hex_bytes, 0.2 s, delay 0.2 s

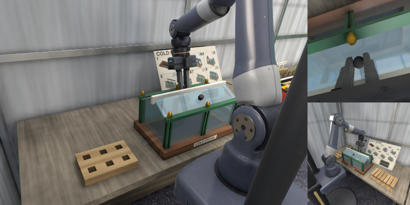R 142 324 787, 15 96 -24, 85 0 52, 19. Base. Camera 504, 3 46 89, 100 -6 0

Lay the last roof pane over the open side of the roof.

7FF7FE7EF800800800A92800800800
